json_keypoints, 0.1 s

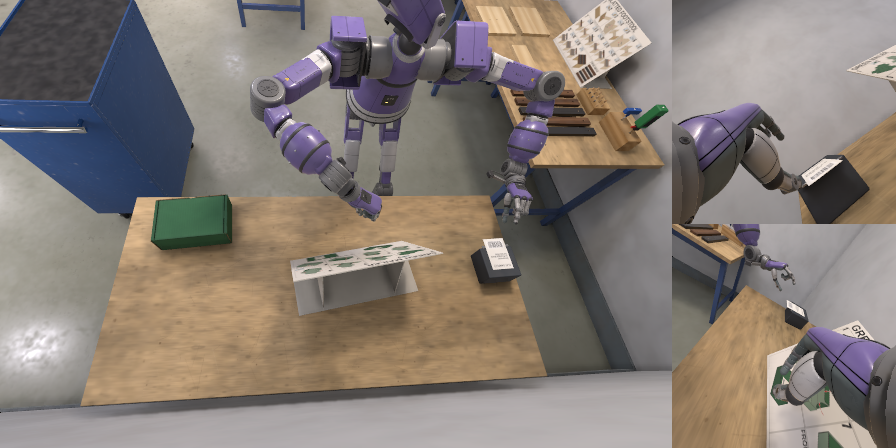R 503 -122 172, 1 5 -100, 23 97 5, 8, tips 15 30 124, 15 63 125, 6 43 74, -10 40 66. L 510 394 138, 83 -21 -51, -49 16 -86, 42, tips 15 -8 125, 15 -86 125, 6 -43 74, -10 -40 66. Base. Camera 967 -309 1039, -44 9 -89, 5 100 8
{"right": {"points": [501.3, -128.1, 292.3, 499.4, -135.6, 171.7, 505.9, -108.2, 173.2], "thumb": [14.8, 30.2, 123.9], "index": [15.2, 63.4, 125.2], "middle": [6.5, 43.4, 73.9], "ring": [-10.0, 40.3, 65.7]}, "left": {"points": [410.4, 419.3, 199.6, 495.4, 399.5, 111.7, 525.4, 389.4, 164.5], "thumb": [15.1, -7.9, 124.5], "index": [15.2, -86.0, 125.4], "middle": [6.5, -43.1, 73.9], "ring": [-10.0, -40.0, 65.7]}, "base": [0.0, 0.0, 0.000]}

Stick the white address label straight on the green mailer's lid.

{"right": {"points": [501.4, -128.2, 292.4, 499.4, -135.7, 171.8, 506.1, -108.1, 173.4], "thumb": [14.8, 30.0, 123.9], "index": [15.5, 64.3, 125.5], "middle": [6.4, 43.3, 73.9], "ring": [-10.0, 40.3, 65.8]}, "left": {"points": [404.0, 416.7, 191.8, 488.4, 391.7, 104.7, 518.1, 382.3, 157.9], "thumb": [15.2, -7.7, 124.5], "index": [15.2, -85.5, 125.4], "middle": [6.5, -43.1, 73.3], "ring": [-10.0, -40.0, 65.8]}}
